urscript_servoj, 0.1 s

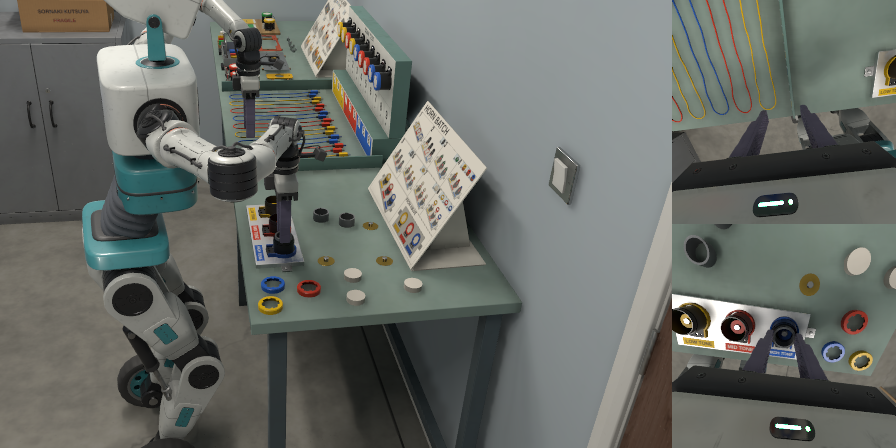R joints 120 75 -121 138 94 -83 68, 303 -286 66, 0 0 -100, -14 -99 0, 40. L joints 137 47 -126 130 -65 73 -118, 330 194 131, 0 0 -100, -13 -99 0, 60. Torso joints 343. Base. Camera -80 -1683 937, 30 81 -50, 95 -32 5
servoj([2.0975, 1.3079, -2.1082, 2.4016, 1.6429, -1.4562, 1.1922]) # right
rq_move(175) # right
servoj([2.3864, 0.8232, -2.2022, 2.2695, -1.1402, 1.2703, -2.0660]) # left
rq_move(135) # left
set_torso([0.343])
set_base([0.000, 0.000, 0.0000])

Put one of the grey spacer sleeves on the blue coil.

servoj([2.0954, 1.3082, -2.1091, 2.4021, 1.6397, -1.4540, 1.1925]) # right
rq_move(155) # right
